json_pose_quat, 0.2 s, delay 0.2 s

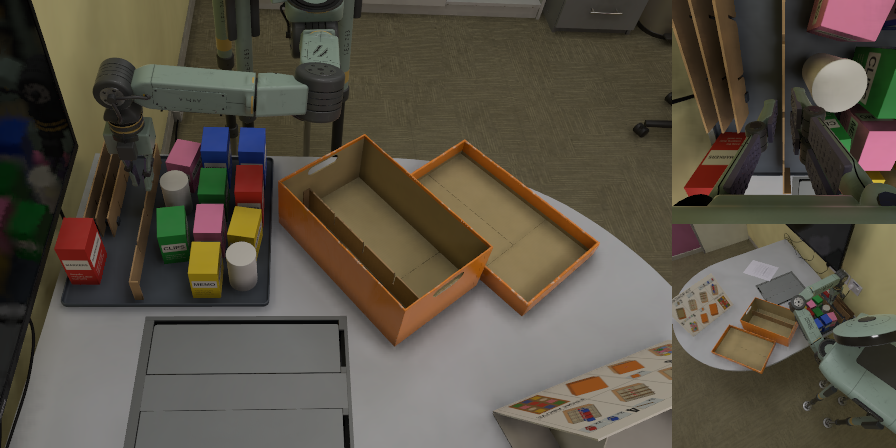R 461 -464 126, 0 0 -100, 34 94 0, 14. Base. Camera 1389 -469 1098, -55 28 -79, 37 93 6
{"arm": {"position": [0.461, -0.464, 0.126], "rotation": [0.001, -0.172, -0.985, -0.001], "gripper": 0.014}, "base": [0.000, 0.000, 0.000]}

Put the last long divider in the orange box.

{"arm": {"position": [0.480, -0.471, 0.073], "rotation": [0.000, -0.172, -0.985, 0.000]}}
